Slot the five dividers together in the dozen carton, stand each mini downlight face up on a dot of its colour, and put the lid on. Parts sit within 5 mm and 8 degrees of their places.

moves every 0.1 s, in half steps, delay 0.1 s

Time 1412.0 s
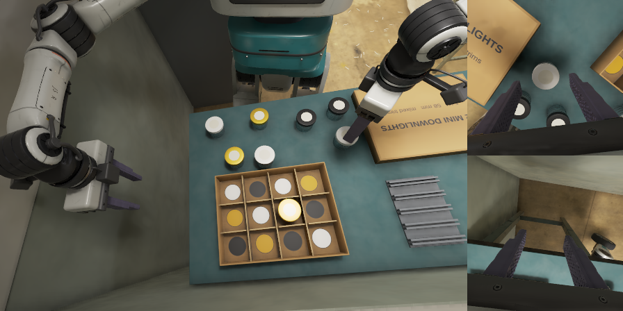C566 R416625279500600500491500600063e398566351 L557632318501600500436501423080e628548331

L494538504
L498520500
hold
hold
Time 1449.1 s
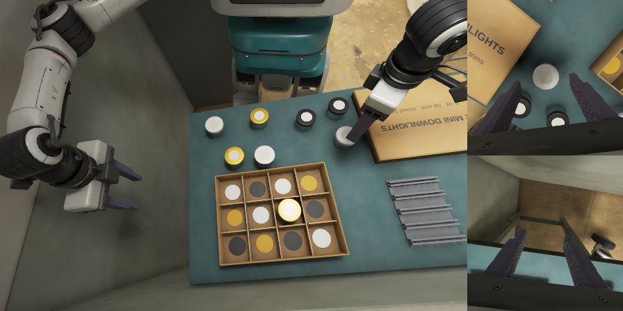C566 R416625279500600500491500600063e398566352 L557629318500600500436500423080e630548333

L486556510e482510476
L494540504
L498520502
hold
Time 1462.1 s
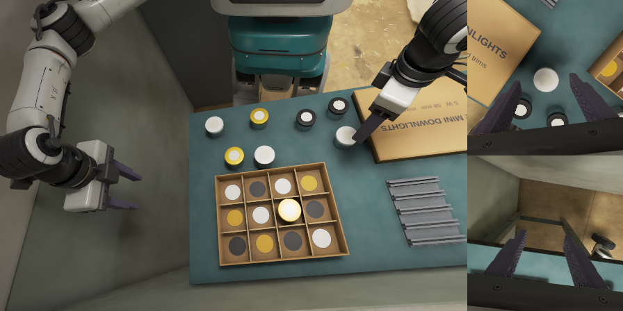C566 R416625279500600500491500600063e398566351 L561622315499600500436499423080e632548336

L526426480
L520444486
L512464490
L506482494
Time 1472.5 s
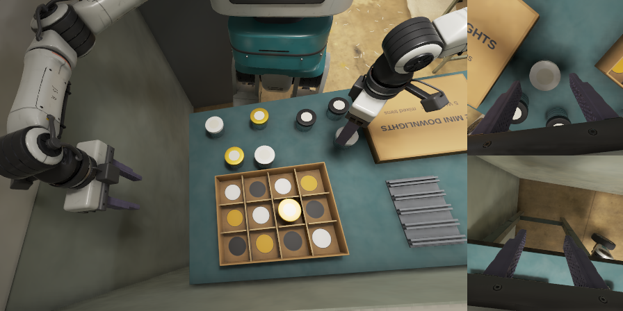C566 R416625279500600500491500600063e398566351 L555638320501600500436501423080e626550328

hold
hold
hold
hold
L504484496
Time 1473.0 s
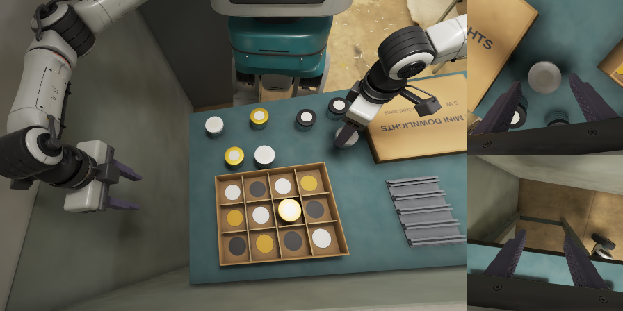C566 R416625279500600500491500600063e398566352 L555641320500600500436500423080e626551327

L510466492
L518448486
L524430480
L530414475
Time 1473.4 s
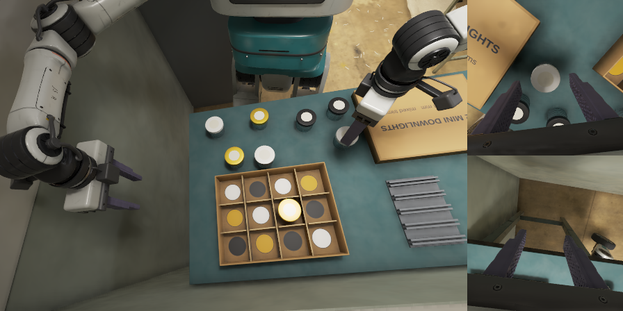C566 R416625279500600500491500600063e398566352 L558632317500600500436500423080e629550331

L532406473500500500500e523484538
L530412475
L526424480
L520446484
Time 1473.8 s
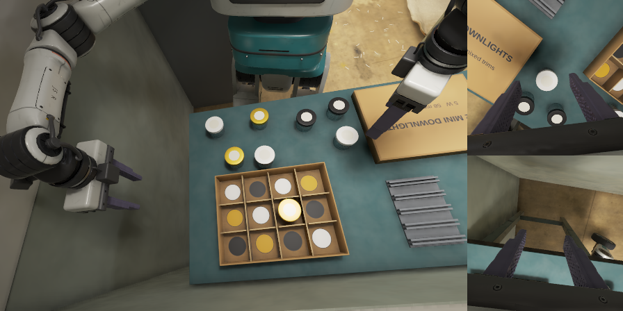C566 R416625279500600500491500600063e398566352 L564612312499600500436499423080e634547339

L512464490
L506482496
hold
hold
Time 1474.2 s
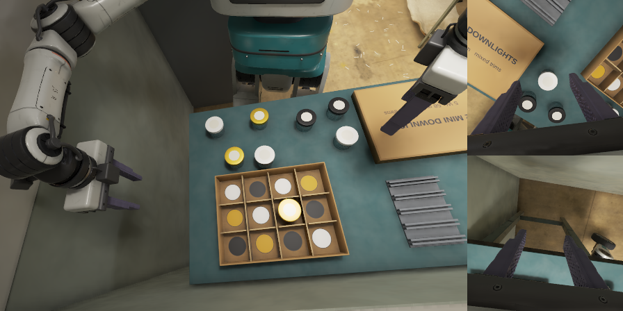C566 R416625279500600500491500600063e398566352 L566606310500600500436500423080e635546340

hold
L492516504
L486534510
L478554518
L470570525e488500482
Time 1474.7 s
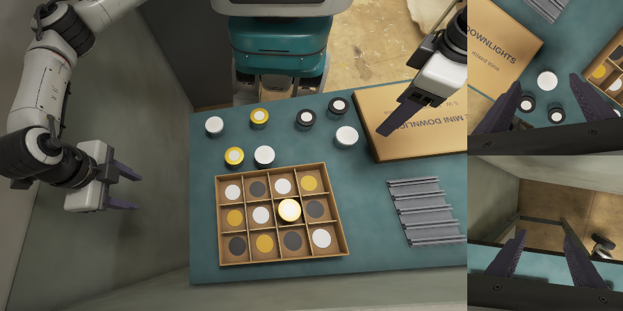C566 R416625279500600500491500600063e398566352 L565609311500600500436500423080e634547339

L466584529
L464590529
L470586525
L480574518
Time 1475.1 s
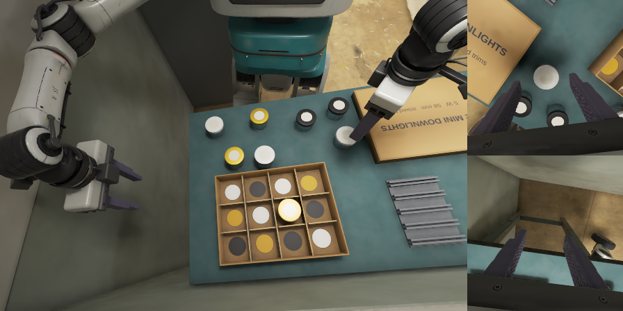C566 R416625279500600500491500600063e398566352 L558627317501600500436500423080e630548333

L488556510e484510478
L494540504
L498520500
hold
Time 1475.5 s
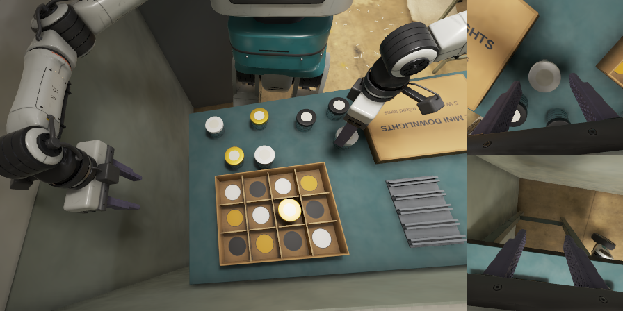C566 R416625279500600500491500600063e398566351 L555640320500600500436500423080e626550327

hold
L504484498
L510466492
L518446486
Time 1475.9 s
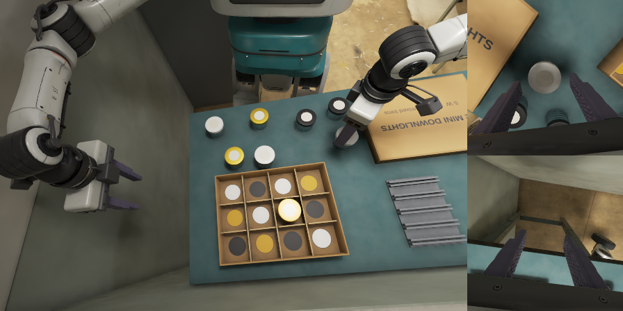C566 R416625279500600500491500600063e398566352 L555640320500600500436500423080e627550328

L526430480
L530414475
L532406473e521484536
L528412476
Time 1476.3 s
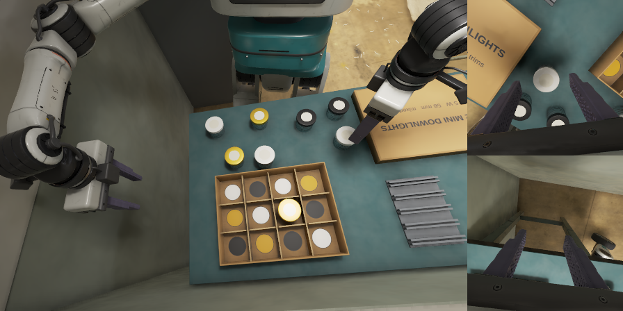C566 R416625279500600500491500600063e398566352 L560625315500600500436500423080e633549335

L524426480
L520446484
L514464490
L506482496
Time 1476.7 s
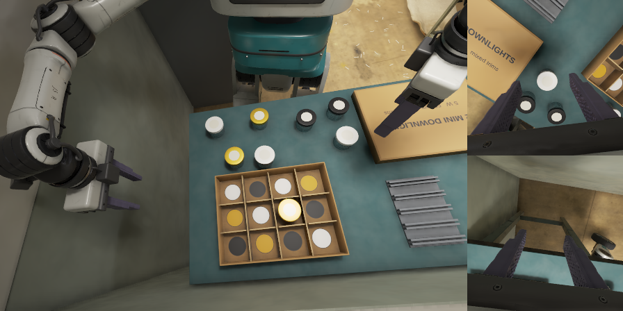C566 R416625279500600500491500600063e398566352 L566608311499600500436500423080e635547340

hold
hold
hold
L494514504
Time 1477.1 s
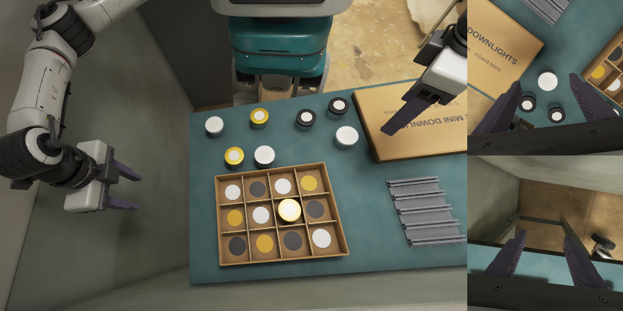C566 R416625279500600500491500600063e398566352 L566606310500600500436500423080e635546340

L486532510
L478554518
L470572525e488500480
L466584529e480500472
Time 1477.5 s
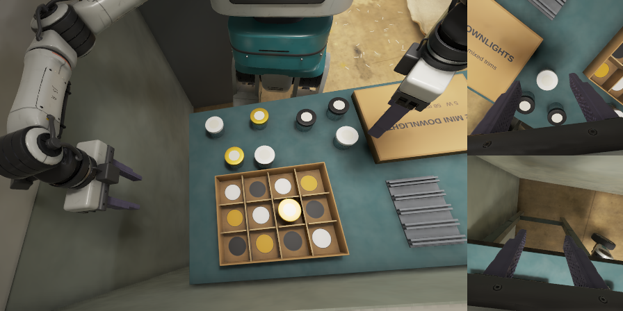C566 R416625279500600500491500600063e398566352 L563615313500600500436500423080e634547338

L464590529e475506464
L470586525e473514462
L480574518e477514468
L488556510
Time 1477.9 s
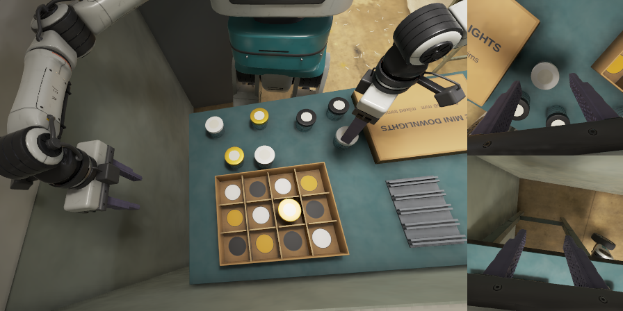C566 R416625279500600500491500600063e398566352 L556634319501600500436501423080e628548331

L494538504
L498520502
hold
hold
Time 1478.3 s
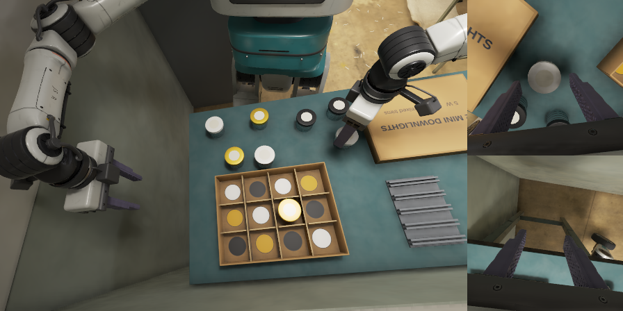C566 R416625279500600500491500600063e398566351 L555641320500600500436500423080e626550327

hold
L506484496
L512468490
L516448484
L522430480
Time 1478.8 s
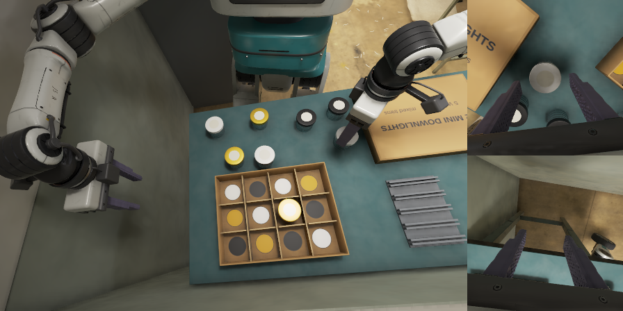C566 R416625279500600500491500600063e398566352 L556637319500600500436500423080e628550329

L530414475
L532406473e523484538
L530412477e515482530
L526424480
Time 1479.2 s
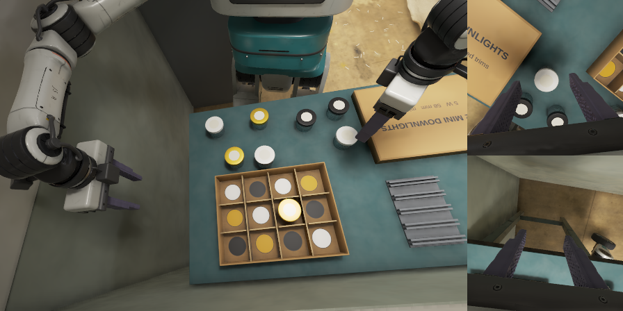C566 R416625279500600500491500600063e398566352 L562619314499600500436499423080e634548337

L520444484
L512464490
L506482496
L502494498
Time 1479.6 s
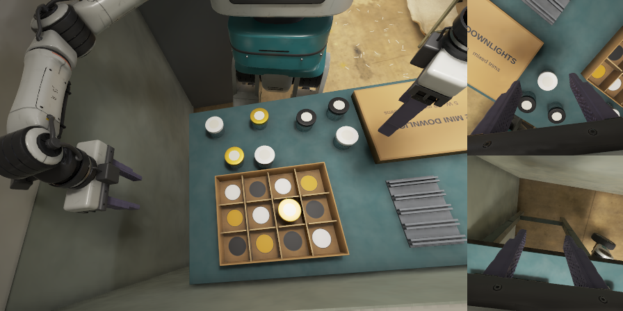C566 R416625279500600500491500600063e398566352 L566606311499600500436500423080e635546341

hold
hold
L494516504
L486534510
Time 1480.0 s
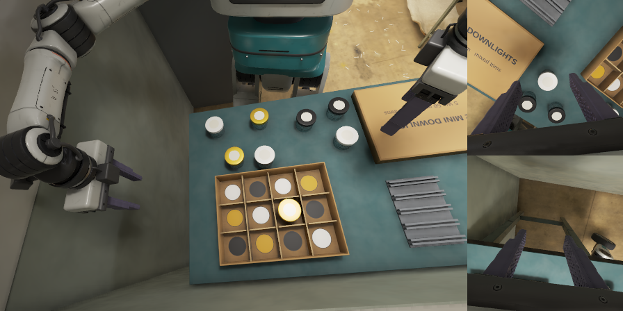C566 R416625279500600500491500600063e398566352 L566606310500600500436500423080e635546341

L478554518
L470570525
L466584529e477502470
L464592529e475502464
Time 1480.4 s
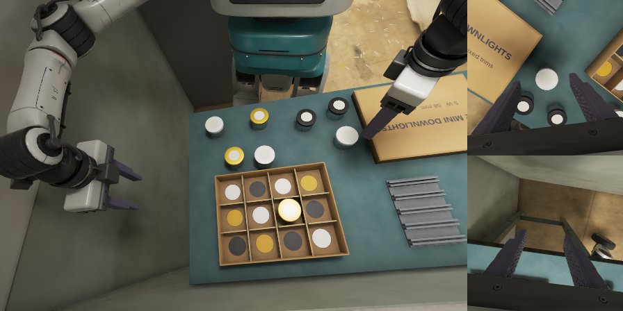C566 R416625279500600500491500600063e398566351 L561619315500600500436500423080e633547337

L470586525e475508464
L480574518
L488556510
L494538504
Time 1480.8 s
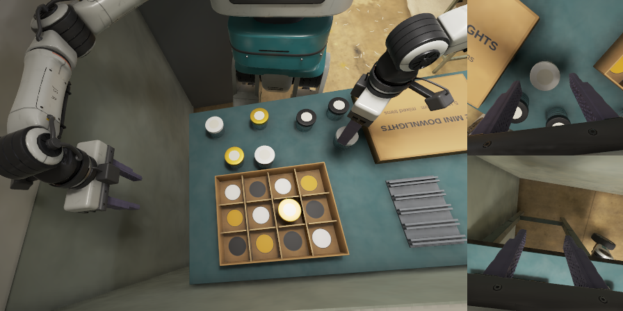C566 R416625279500600500491500600063e398566351 L555637320500600500436500423080e627548329

L498520500
L500506500e502508500
Le504506502
hold
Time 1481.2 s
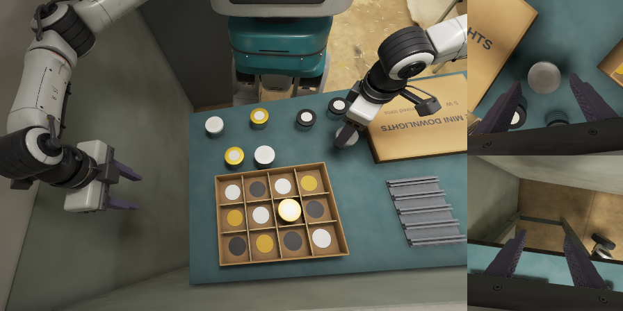C566 R416625279500600500491500600063e398566351 L555641320500600500436500423080e626551327

L500496500
L504484496
L510468490
L518448484
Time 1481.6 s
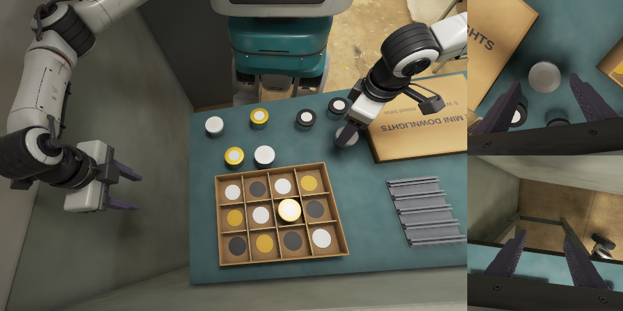C566 R416625279500600500491500600063e398566352 L555638319500600500436500423080e627551328

L524430482
L530414477
L532406473
L530412475
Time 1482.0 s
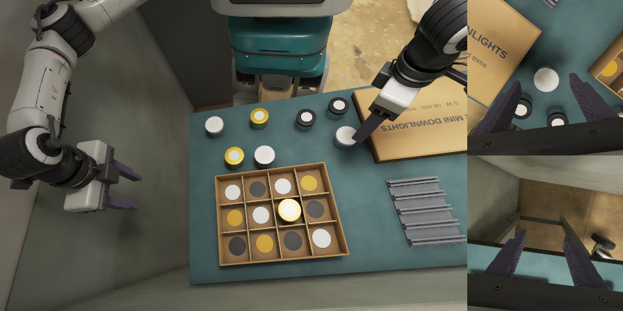C566 R416625279500600500491500600063e398566352 L561622315499600500436499423080e633549335

L524426480e506482518
L518446484
L512464490
L506482494
